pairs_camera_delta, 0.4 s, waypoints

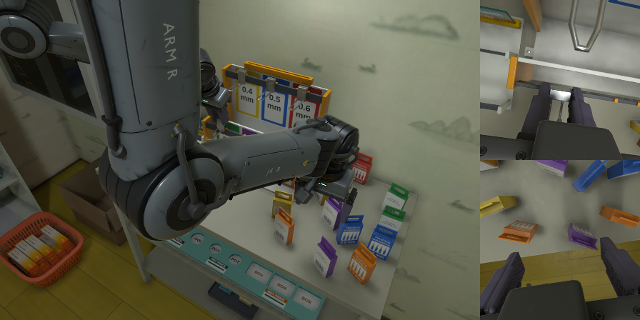R 184 103 740, 8 68 73, 85 33 -40, 94. L -59 -125 981, 21 50 84, 85 34 -41, 25. Base. Camera 753, -1 -76 -65

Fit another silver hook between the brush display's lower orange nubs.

R: position x=+0 y=+1 z=+0 | L: position x=+0 y=+15 z=+13 rotation rx=+0.1 ry=+0.0 rz=-0.1 grip=-5
